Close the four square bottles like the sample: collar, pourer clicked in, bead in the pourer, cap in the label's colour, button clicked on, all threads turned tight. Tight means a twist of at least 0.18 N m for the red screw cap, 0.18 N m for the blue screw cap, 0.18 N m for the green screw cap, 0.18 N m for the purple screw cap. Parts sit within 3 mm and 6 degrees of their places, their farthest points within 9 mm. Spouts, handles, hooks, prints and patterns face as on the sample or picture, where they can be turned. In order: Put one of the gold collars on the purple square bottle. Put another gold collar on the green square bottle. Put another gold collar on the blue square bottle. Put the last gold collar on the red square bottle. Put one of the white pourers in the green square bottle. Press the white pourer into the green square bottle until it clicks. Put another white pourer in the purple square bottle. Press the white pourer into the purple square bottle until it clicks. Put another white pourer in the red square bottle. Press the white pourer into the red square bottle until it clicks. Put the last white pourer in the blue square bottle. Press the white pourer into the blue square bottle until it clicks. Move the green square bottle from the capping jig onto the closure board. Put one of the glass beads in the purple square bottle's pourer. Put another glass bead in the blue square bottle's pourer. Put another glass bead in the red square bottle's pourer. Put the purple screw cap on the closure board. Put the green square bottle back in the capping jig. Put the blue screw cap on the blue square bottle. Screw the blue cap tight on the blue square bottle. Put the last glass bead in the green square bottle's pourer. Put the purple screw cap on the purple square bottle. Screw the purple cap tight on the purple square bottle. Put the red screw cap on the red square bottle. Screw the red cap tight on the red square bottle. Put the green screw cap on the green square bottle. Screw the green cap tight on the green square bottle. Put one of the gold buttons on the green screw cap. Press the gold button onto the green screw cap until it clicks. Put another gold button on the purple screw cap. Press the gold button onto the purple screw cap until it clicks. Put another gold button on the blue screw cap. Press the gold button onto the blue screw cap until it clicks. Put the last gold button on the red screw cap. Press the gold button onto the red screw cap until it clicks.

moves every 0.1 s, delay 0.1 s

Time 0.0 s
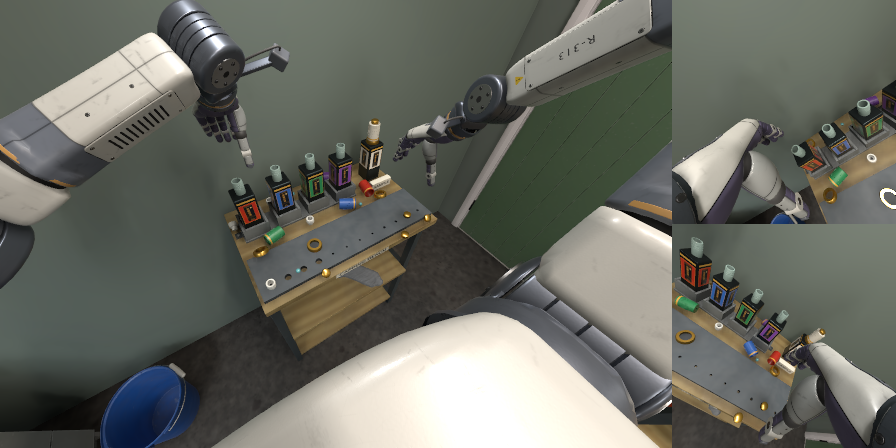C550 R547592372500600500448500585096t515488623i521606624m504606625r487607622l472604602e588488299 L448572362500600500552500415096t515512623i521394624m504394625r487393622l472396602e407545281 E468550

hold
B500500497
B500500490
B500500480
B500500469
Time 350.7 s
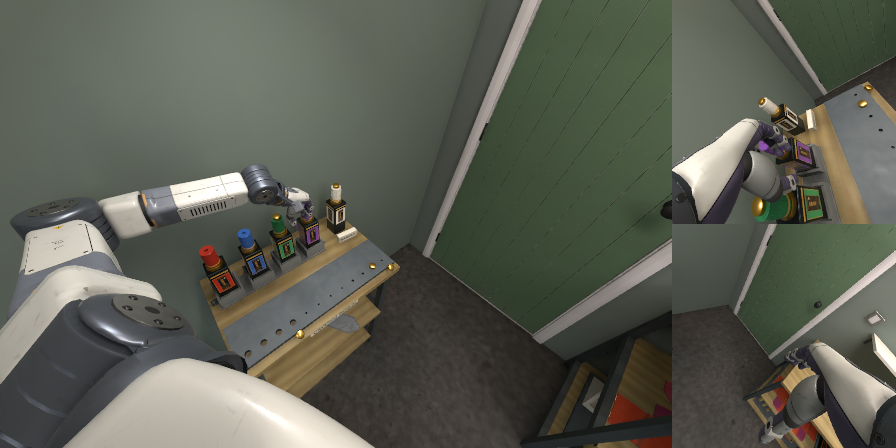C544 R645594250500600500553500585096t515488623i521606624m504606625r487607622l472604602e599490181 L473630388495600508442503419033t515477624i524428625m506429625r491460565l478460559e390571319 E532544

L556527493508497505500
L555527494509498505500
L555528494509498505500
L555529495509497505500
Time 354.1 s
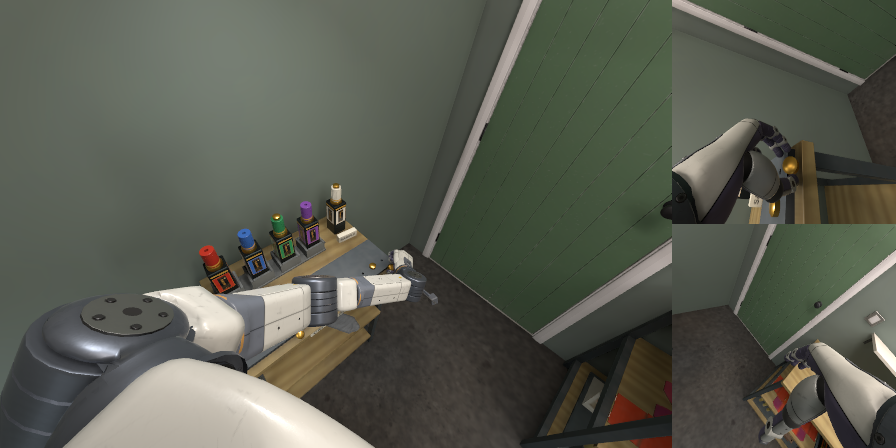C544 R645594250500600500553500585096t515488623i521606624m504606625r487607622l472604602e599490181 L552687386465582546449525418032t515477624i523429625m506430625r491460566l479460559e488616314 E532544

Lt500496500i501504500m500505500
Lm500505500
Lt500497500i500504500m500505500
Lt500497500i500505500m500505500
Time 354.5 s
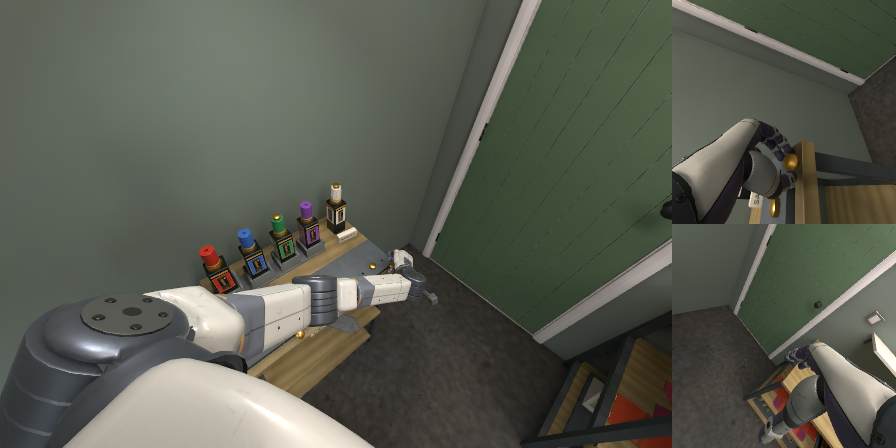C544 R645594250500600500553500585096t515488623i521606624m504606625r487607622l472604602e599490181 L552687386466582546449525418023t515472624i524431625m506437625r491460566l479460559e488616314 E532544

Lt500496500m500505500
Lt500501500i500506500m500500499
Li500507500m500499499
Li500507499
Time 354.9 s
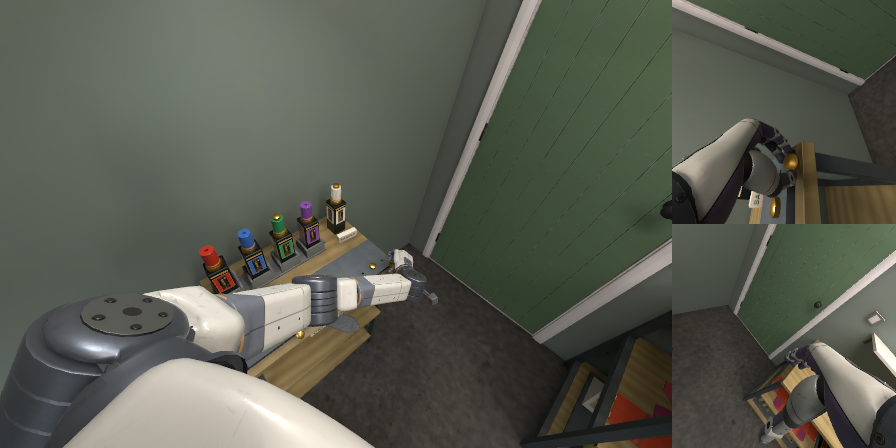C544 R645594250500600500553500585096t515488623i521606624m504606625r487607622l472604602e599490181 L553686386466582546449525418020t515471625i524432626m506440626r491460566l479460559e488616314 E532544

L498503500t500498500i500502499m500501500
Lt501493499i499502499m500502500r499500499l500500499
Lr499500497l500500497
Lr500500497
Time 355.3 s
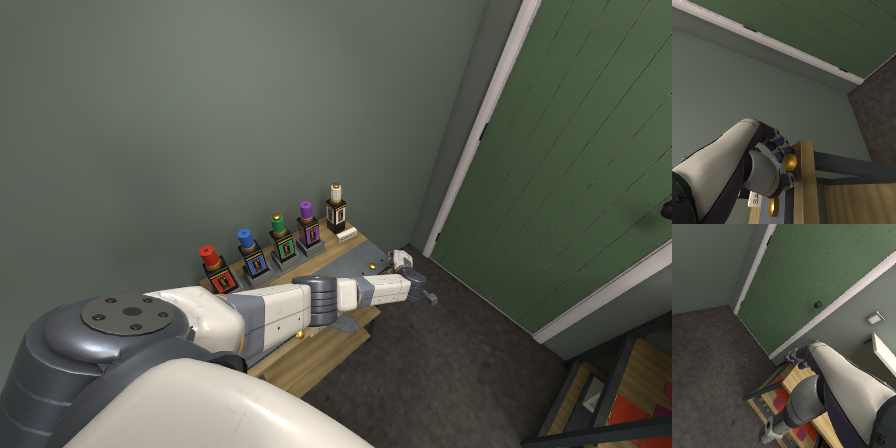C544 R645594250500600500553500585096t515488623i521606624m504606625r487607622l472604602e599490181 L552687386465582546449525417019t515472625i524435626m506439625r490460566l479460559e488616314 E532544

Lt500495499r500500497l500500498
Li500504499r500499498l500500498
hold
hold
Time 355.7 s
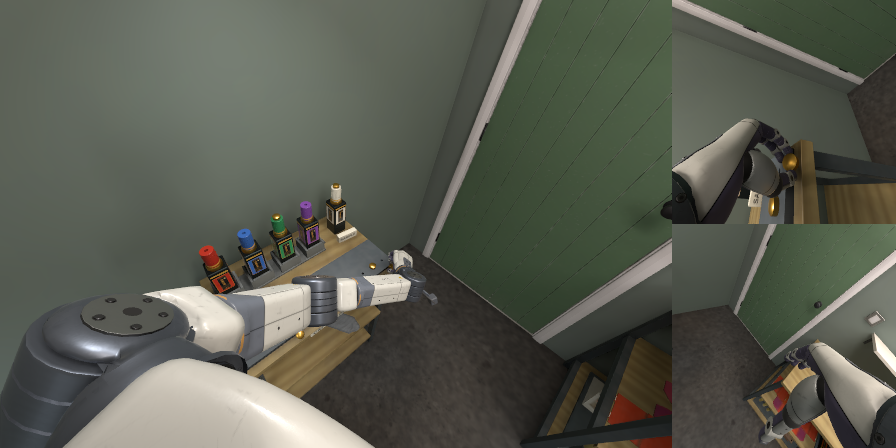C544 R645594250500600500553500585096t515488623i521606624m504606625r487607622l472604602e599490181 L552687386465582546449525417019t515471625i524435626m506439625r490460562l479460556e488616314 E532544

L500491499
L500481497
L496470499499500499500
L488467501498501499500
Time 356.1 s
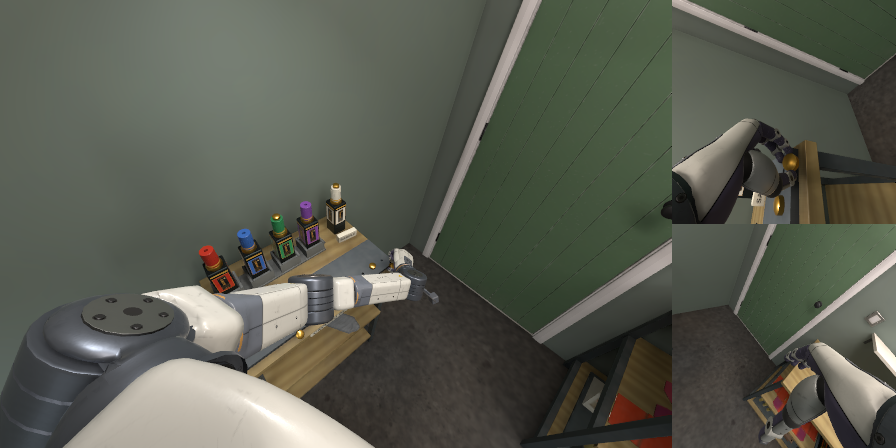C544 R645594250500600500553500585096t515488623i521606624m504606625r487607622l472604602e599490181 L552683385465582545449524417019t515471625i524435626m506439625r490459561l478460555e485616315 E532544

L478466505496503498500e456499520
L469469507494504498500e450496521
L461467511493505497500e443492521
L456464512492507496500
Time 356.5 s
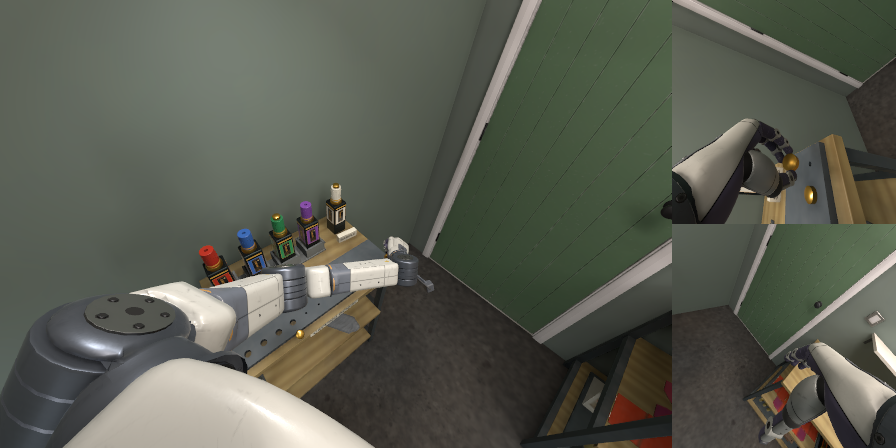C544 R645594250500600500553500585096t515488623i521606624m504606625r487607622l472604602e599490181 L544670387469585542447521418019t515471625i524435626m506440625r490459561l478460555e468616322 E532544

L453462514491508495500
L452463514490508495500t502495499i499503499m500502499r500500499
L452463514489508495500
L452464515489508494500e444466510
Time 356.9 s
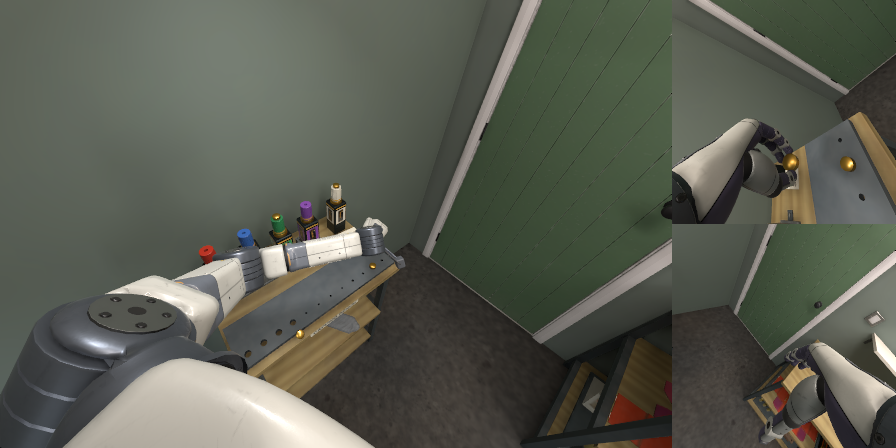C544 R645594250500600500553500585096t515488623i521606624m504606625r487607622l472604602e599490180 L526655391478591534440515422019t515471625i524435626m506440625r490459561l478460555e443610329 E532544

L452465516489508494500
L451466517489508494500
R500500500 L449467518489508495500
L449468518489508495500
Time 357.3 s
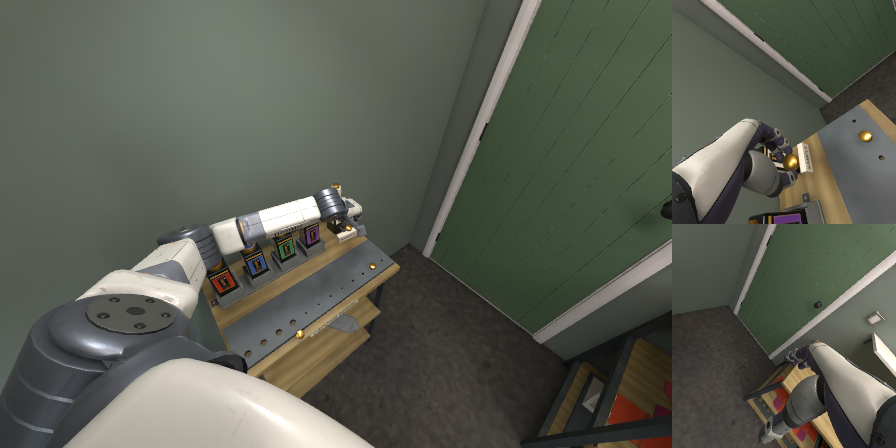C544 R645594250500600500553500585096t515488623i521606624m504606625r487607622l472604602e599490180 L506641397489597522432509428019t516471625i524435626m506440625r490459561l478460555e421595332 E532544

L451470519490508495500
L450472520491507495500
L454478521492506495500
L460484520493505496500
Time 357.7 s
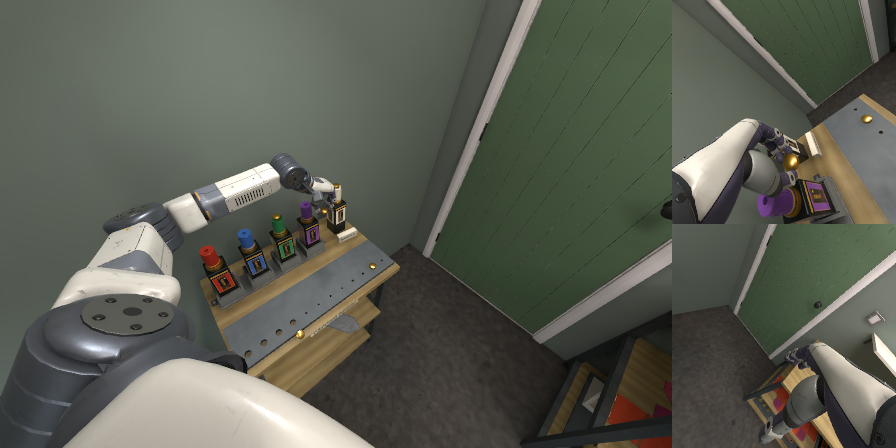C544 R645594250500600500553500585096t515488623i521606624m504606625r487607622l472604602e599490181 L486629404497600509424504435019t516471625i524435626m506440625r490459561l478460555e407582330 E532544

L471493517495503498500
L482499512497502499500
L493501506
Lt499495499
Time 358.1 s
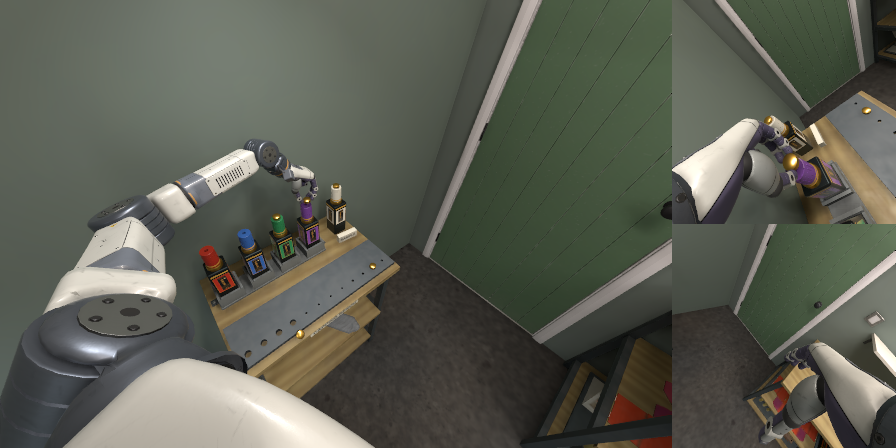C544 R645594250500600500553500585096t515488623i521606624m504606625r487607622l472604602e599490181 L473625411502600502421503438019t516471625i524435626m506440625r490459561l478460555e405579330 E532544

L501501500
hold
hold
L500500500
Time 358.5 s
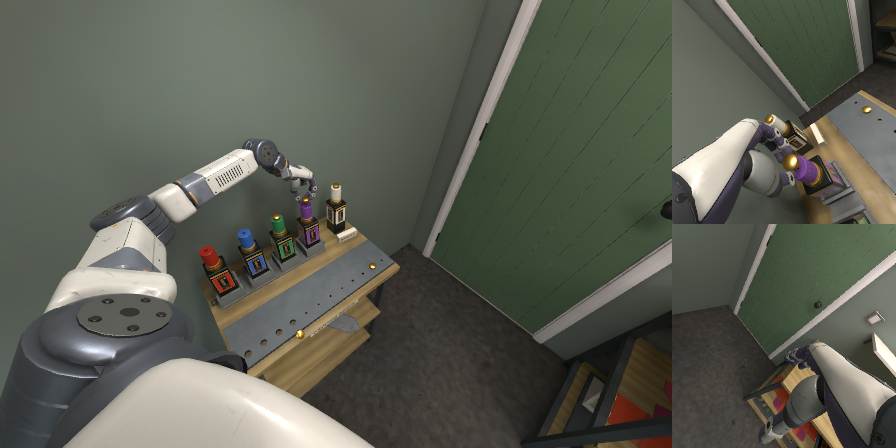C544 R645594250500600500553500585096t515488623i521606624m504606625r487607622l472604602e599490181 L472625412502600502421503439019t515471625i524435625m506440625r490459561l478460555e406580330 E532544

L500500500
L499502502498500499500
L498505503497500498500
L498508503497500499500
L498509502498500500500
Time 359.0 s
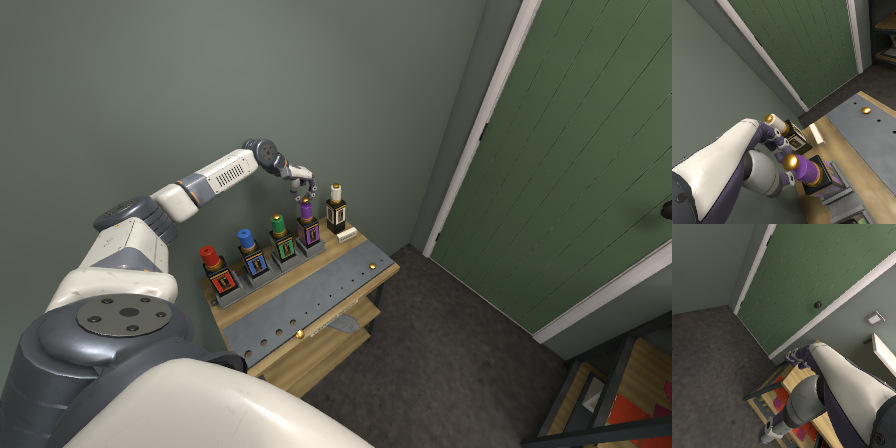C544 R645594250500600500553500585096t515488623i521606624m504606625r487607622l472604602e599490181 L472626412503600499421502439019t515471625i524435625m506440625r490459561l478460555e407580331 E532544

L499508501
L500507500
Lt501495498
L500501500
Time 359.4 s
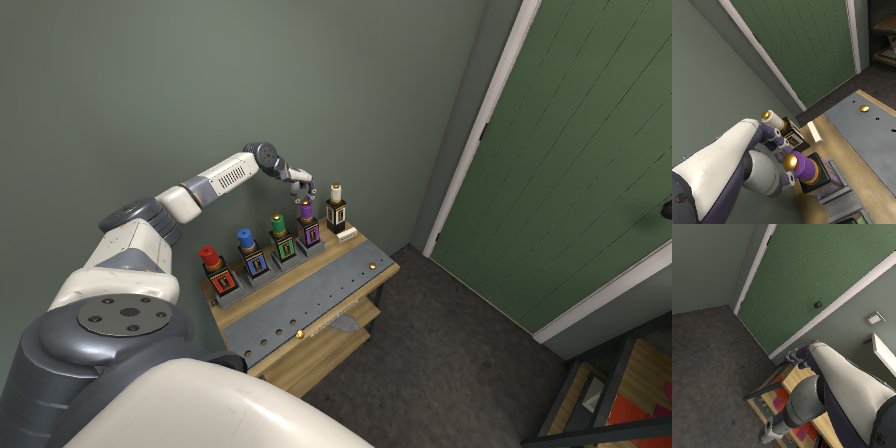C544 R645594250500600500553500585096t515488623i521606624m504606625r487607622l472604602e599490181 L472629413503600498421501438019t515471625i524435625m506440625r490459561l478460555e408582331 E532544

hold
hold
hold
Lt501498500i500502500m500501500
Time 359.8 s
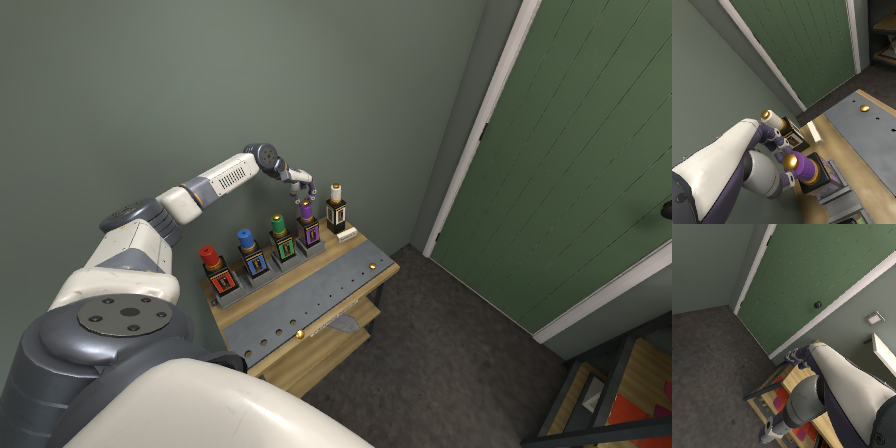C544 R645594250500600500553500585096t515488623i521606624m504606625r487607622l472604602e599490181 L472629413503600498421501439018t515471624i524435625m506440625r490459561l478460555e408582331 E532544

L500501500t499500500i500501500m500500501
Lt500502500i500498500m500498500
L500499500t500503500i500496500m500496500
L501497499
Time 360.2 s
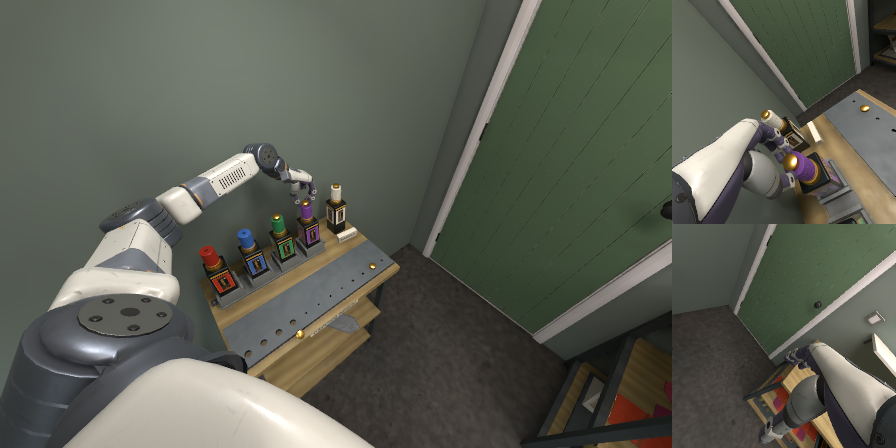C544 R645594250500600500553500585096t515488623i521606624m504606625r487607622l472604602e599490181 L472629413503600498421501438021t515473624i524433626m506439625r490459561l478460555e408582331 E532544

L502493499501500501500t500501500i500499500m500495500r500500501
L502491498502500503500m500495500r500500502l500500502
L502491498502500503500l500501503
Lr500500502l500501503
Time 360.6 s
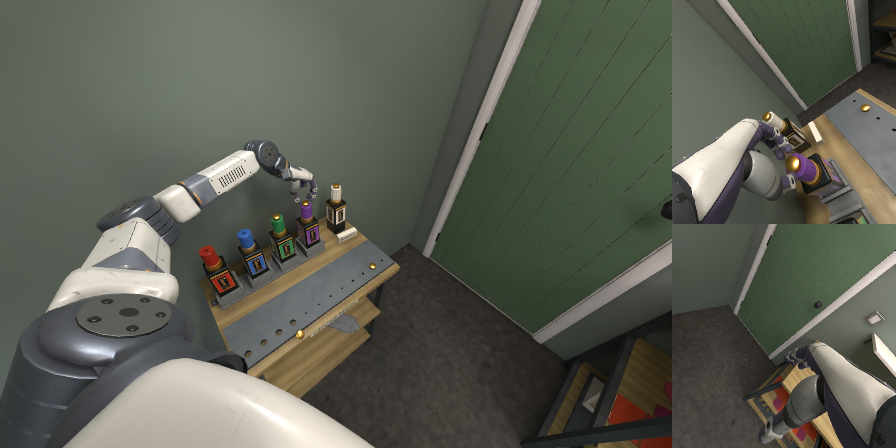C544 R645594250500600500553500585096t515488623i521606624m504606625r487607622l472604602e599490181 L472627412501600500421500439027t515474624i524431626m506433625r490459562l478460556e407581331 E532544

Lr500500502
L500500500r500500502l501500502
Lr500500502
hold
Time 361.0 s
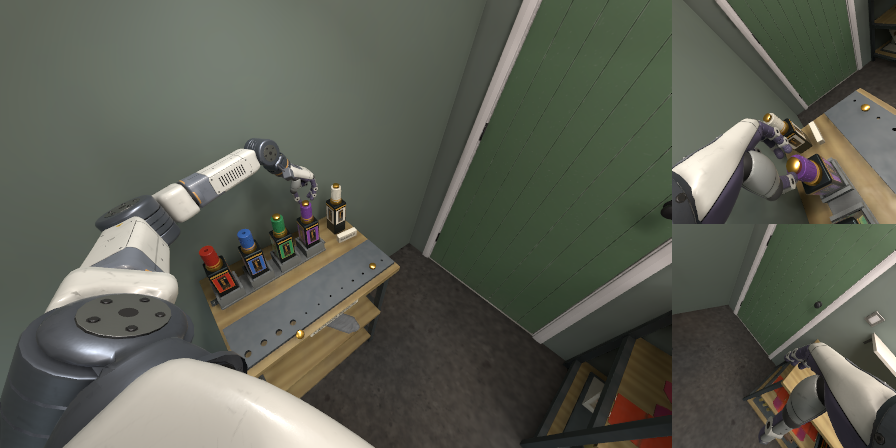C544 R645594250500600500553500585096t515488623i521606624m504606625r487607622l472604602e599490181 L472626412500600500421500439027t515474624i524431626m506432625r490459565l479461559e407580331 E532544

Lt500496500i500506499m500505500
hold
Lt500496500i500506500m500505500
Lt500497500i500504500m500505500
Lt500497500i500504500m500505500
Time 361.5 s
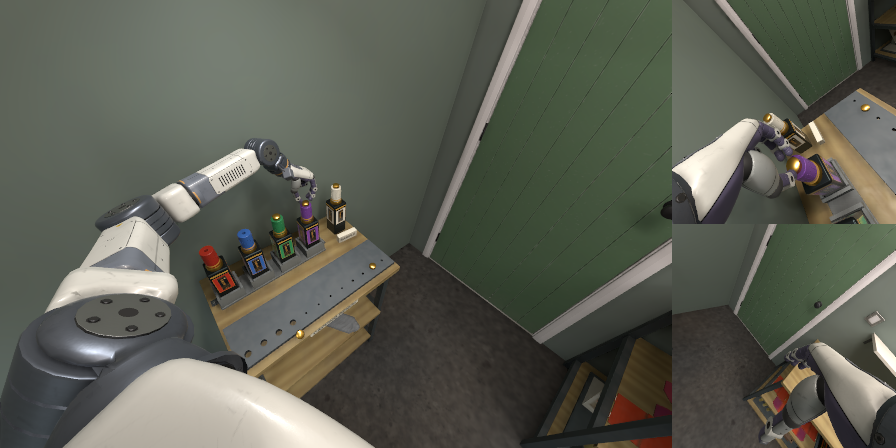C544 R645594250500600500553500585096t515488623i521606624m504606625r487607622l472604602e599490181 L472626412500600500421500439018t515470624i524437625m506437625r490459565l479461560e407580331 E532544

Lt500497500i500505500m500505500
Lt500496500i500504500m500505500
Lt500496500i499505500m500505500
Lt500496500i499505500m500505500
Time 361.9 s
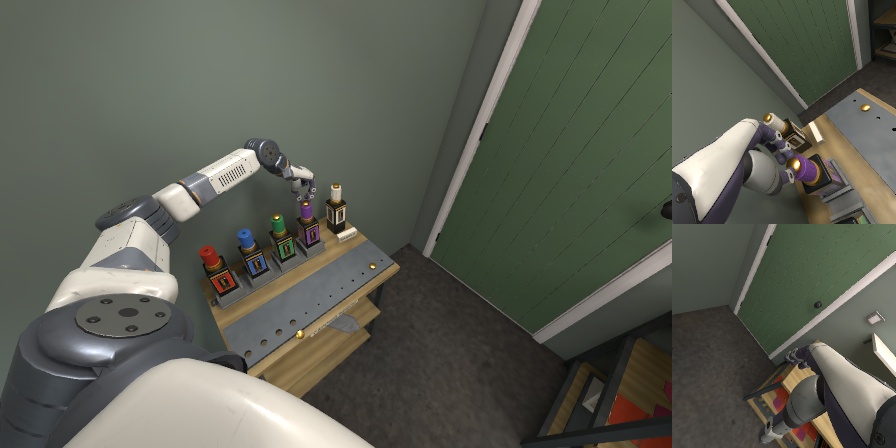C544 R645594250500600500553500585096t515488623i521606624m504606625r487607622l472604602e599490181 L472626412500600500421500439009t515467624i524443625m506443625r490459565l479461560e407580331 E532544

Lt500496500i500505500m500505500
Lt500496500i500504500
Lt500496500
L500504500t500496500
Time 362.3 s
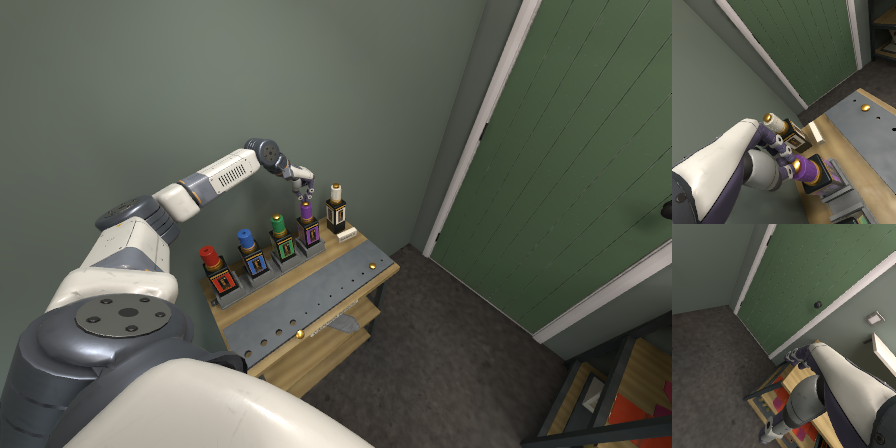C544 R645594250500600500553500585096t515488623i521606624m504606625r487607622l472604602e599490181 L472626412500600500421500439000t515462624i524448626m506449625r490459565l479461560e407580331 E532544

L500511500t500498500
L499516500t500492497i499504498m500504498l500500499
L499521500t500493497m500504498r500500499l500499498
L499526500i499504499r500500498
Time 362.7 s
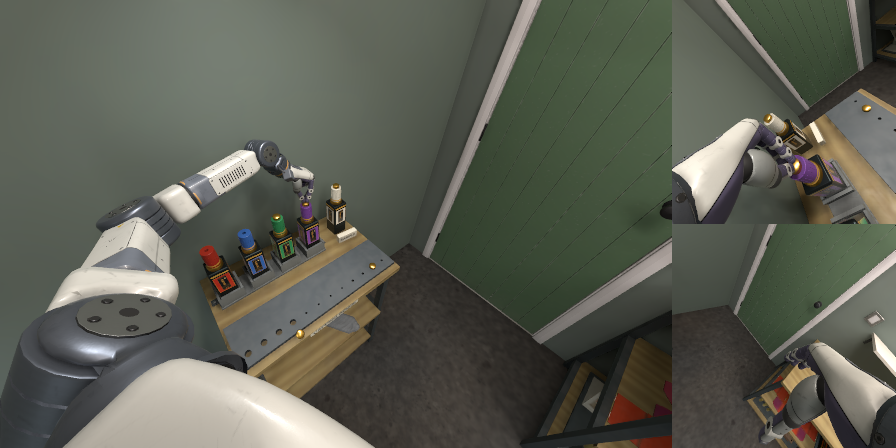C544 R645594250500600500553500585096t515488623i521606624m504606625r487607622l472604602e599490182 L473626413501600501421502438000t515460625i524450625m506450625r490459565l479461560e407581332 E532544

L499529501t501493498r500500498l500499498
L499530500
hold
L499525501
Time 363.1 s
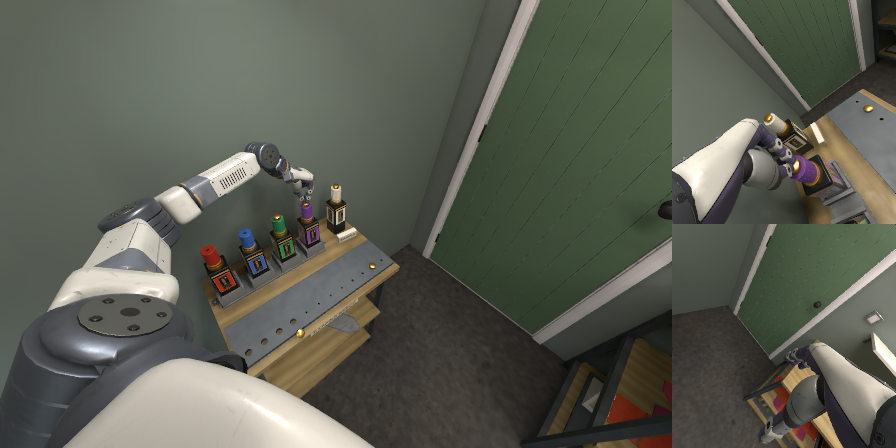C544 R645595250500600500553500585096t515488623i521606624m504606625r487607622l472604602e599490183 L473627414502600503422503438000t515460624i523451625m506452624r490459563l478460557e407582333 E532544

L499517501
L500510501
L500504500
L499501500r500500499
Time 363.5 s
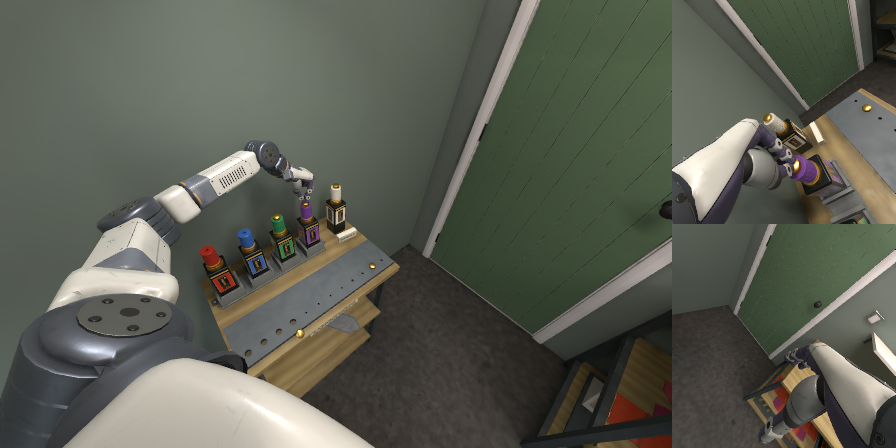C544 R645594250500600500553500585096t515488623i521606624m504606625r487607622l472604602e599490182 L472626413501600501421501438000t515460624i523451625m506452624r490459563l478460557e407581332 E532544

hold
hold
hold
L505494495t500496498i500501499m500500499
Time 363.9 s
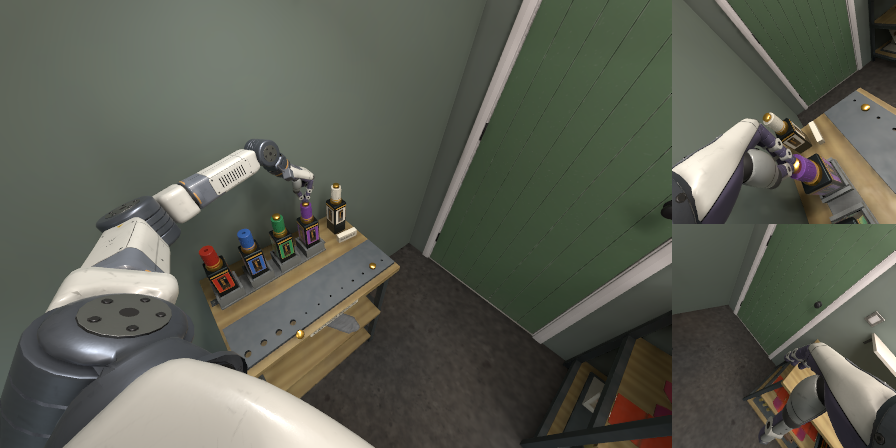C544 R645594250500600500553500585096t515488623i521606624m504606625r487607622l472604602e599490181 L472626412500600500421500439000t515460624i523451625m507451625r490459562l478460557e407581331 E532544

L513490489t500505500i502489502m500491501r500500502l500501501
L528499482500499500500t500515501i501482501m501482501l500500502e501499501
L542516476500498500500t500518501i501478501m500480501r500500502
L550528475500498500500i499487499r500500502l501500502
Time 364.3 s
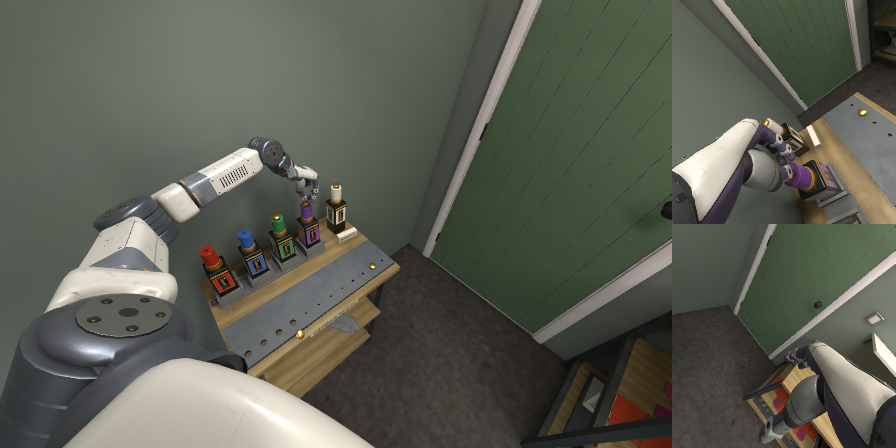C544 R646594250500600500553500585096t515488623i521606624m504606625r487607622l472604602e599490181 L478625408500600500422500438008t515465624i525442627m507442625r490459564l478461558e407580331 E532544

L550534478500498500500
L548536481501498500500
L546538482501497500500
L546540483
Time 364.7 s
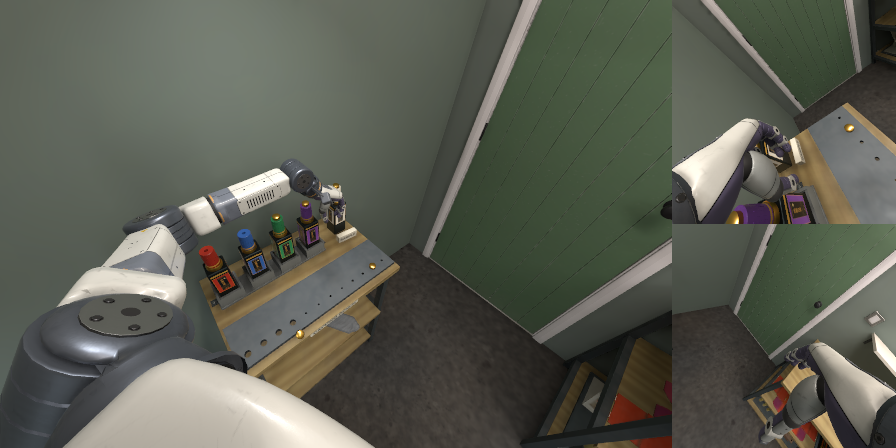C544 R645594250500600500553500585096t515488623i521606624m504606625r487607622l472604602e599490181 L498637399500600500423500436034t515478625i524429626m507429626r490459566l479461560e414588332 E532544

L544540484500497500500
L544541485
L543543486501497500500
L541544487
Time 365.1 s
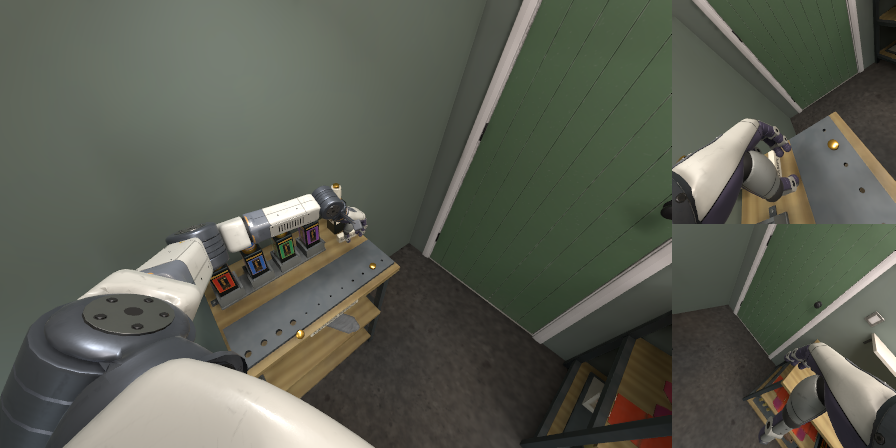C544 R645594250500600500553500585096t515488623i521606624m504606625r487607622l472604602e599490181 L517654392500600500426500433034t515478625i524429626m507429626r490459566l479461560e428599333 E532544

L537542488501498499500
L527534491e528514495
L517525494e519509496
L508512498e510504499
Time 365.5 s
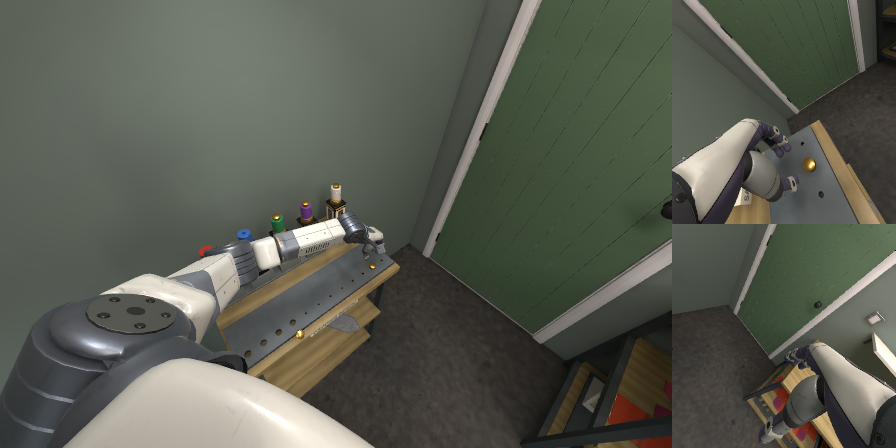C544 R645594250500600500553500585096t515488623i521606624m504606625r487607622l472604602e599490181 L532671387500600501428501431034t515478625i524429626m507429626r490459566l479461560e443608330 E532544

L502505499
hold
hold
hold
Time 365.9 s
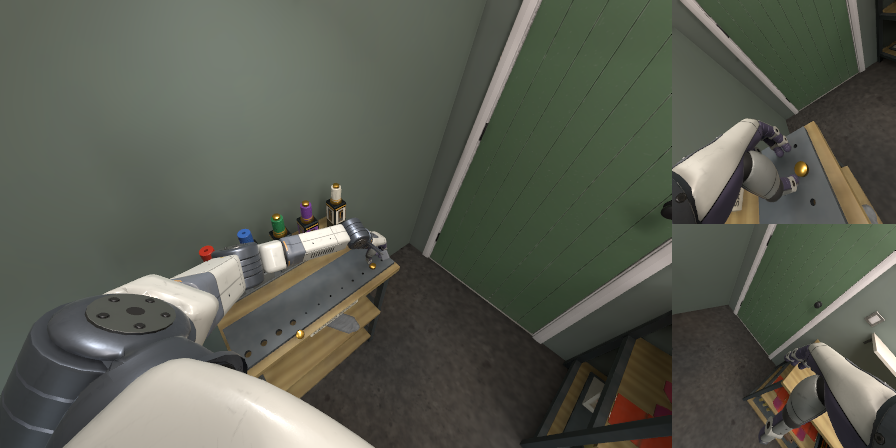C544 R645594250500600500553500585096t515488623i521606624m504606625r487607622l472604602e599490181 L534674386500600501428501431034t515478625i524429626m507429626r490459566l479461560e445609329 E532544

L500510501
L500520501
L500524500
L500521500
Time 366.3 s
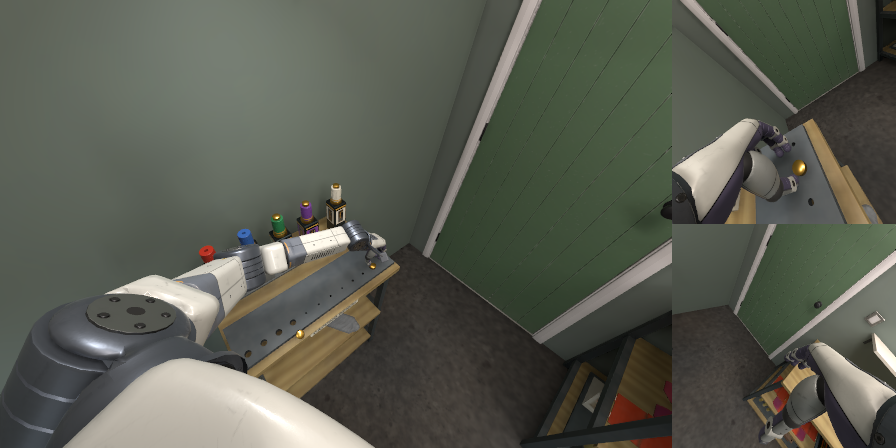C544 R645594250500600500553500585096t515488623i521606624m504606625r487607622l472604602e599490181 L534678387500600501428501431034t515478625i524429626m507429626r490459566l479461560e447610329 E532544

L500516500
L500510500
hold
L500501500500499501500
